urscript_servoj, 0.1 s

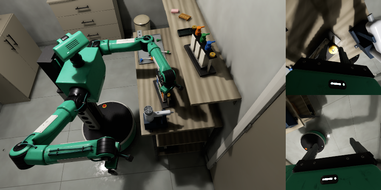R joints 18 116 -8 105 117 -94 10, 403 -565 330, 0 0 -100, 0 -100 0, 110. L joints 92 9 -87 75 -89 94 -152, 638 -40 162, 0 0 -100, -62 -78 0, 39. Torso joints 532. Base. Camera 650 -773 1250, -15 55 -82, 99 11 -10
servoj([0.3223, 2.0279, -0.1402, 1.8351, 2.0445, -1.6480, 0.1764]) # right
rq_move(0) # right
servoj([1.6074, 0.1553, -1.5175, 1.3132, -1.5548, 1.6334, -2.6518]) # left
rq_move(164) # left
set_torso([0.532])
set_base([0.000, 0.000, 0.0000])

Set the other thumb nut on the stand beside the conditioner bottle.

servoj([0.3240, 2.0277, -0.1416, 1.8354, 2.0444, -1.6481, 0.1763]) # right
servoj([1.6188, 0.1529, -1.5105, 1.3092, -1.5466, 1.6449, -2.6520]) # left
set_base([0.000, 0.000, -0.0001])
